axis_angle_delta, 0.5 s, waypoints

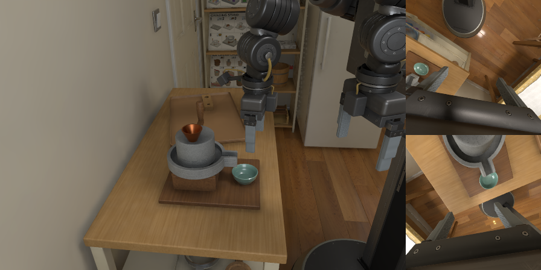R 494 20 213, 0 0 -100, -54 -84 0, 92. L 350 200 267, 0 0 -100, 0 100 0, 110. Camera 741 632 605, -16 -85 -51, -97 22 -5

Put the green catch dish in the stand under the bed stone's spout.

done
